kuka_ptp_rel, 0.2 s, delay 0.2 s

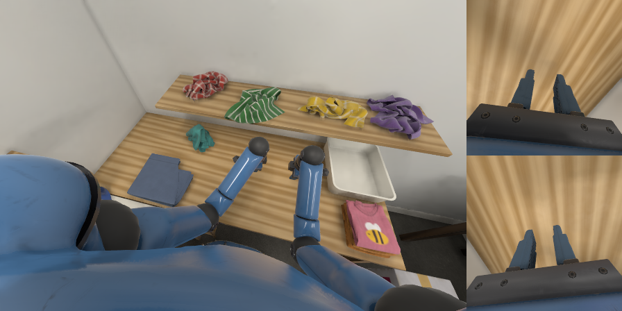R joints -5 12 109 -1 -110 -86, 528 -177 929, 20 1 -98, -98 -2 -20, 31. L joints -27 18 101 -6 -108 -54, 525 14 930, 22 1 -98, 96 20 21, 34. Torso joints 696. Base. Camera 100 17 1611, 56 14 -82, 24 -97 0

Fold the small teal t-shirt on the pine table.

R: PTP_REL {A1 -0.11, A2 0.01, A3 0.02, A4 -0.07, A5 -0.03, A6 0.07}
L: PTP_REL {A1 3.52, A2 -1.56, A3 2.35, A4 0.41, A5 -0.37, A6 4.35}
L: GRIP(53.0)
